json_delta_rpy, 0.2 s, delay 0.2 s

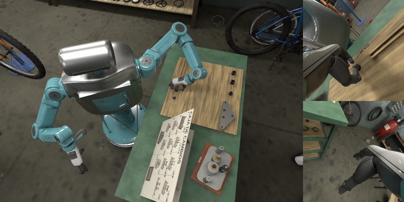R 425 -226 17, -10 0 -100, 100 0 -10, 96, tips 15 -12 123, 21 106 124, 4 106 125. L 141 414 21, 9 -13 -99, 49 87 -7, 10, tips 18 -29 107, 18 -65 108, 6 -44 74. Base. Camera 741 138 1026, -49 8 -87, 26 96 -6

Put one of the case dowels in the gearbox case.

{"left": {"grip": 0.02, "thumb": {"thumb_x": 0.0, "thumb_y": -3.5, "thumb_z": 0.0}, "index": {"index_x": 0.0, "index_y": 3.7, "index_z": 0.0}}}
